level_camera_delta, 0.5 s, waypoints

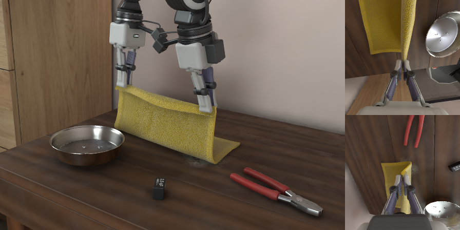R 81 199 668, 25 96 13, -58 25 -77, 4. L -105 200 826, -5 100 -5, -61 -8 -79, 3. Camera 328, 2 32 95, 100 -5 0

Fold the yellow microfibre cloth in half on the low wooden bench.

R537573555513499483502 L546577564503499498498
